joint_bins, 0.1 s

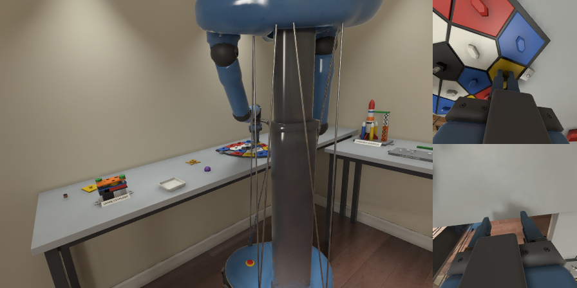R joints 13 -1 114 0 -113 -45, 411 -291 67, 0 0 -100, 53 -85 0, 66. L joints -28 32 60 0 -92 76, 559 -39 27, 0 0 -100, 75 -67 0, 12. Torso joints 699. Base. Camera -934 365 445, 96 -8 -26, -10 -99 -8

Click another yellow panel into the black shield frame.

128 128 128 128 128 128 180 128 128 128 128 128 128 91 128 128 128 128
